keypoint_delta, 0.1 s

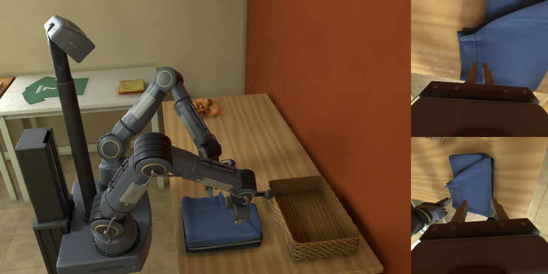R 84 898 1020, -6 89 45, 12 45 -88, 55. L -8 991 1245, -2 99 13, 13 13 -98, 13. Base. Camera 1111, -1 50 86, 100 3 0

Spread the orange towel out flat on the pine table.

R478489509501506493501502491 L506511533503498485502503485 B500500500
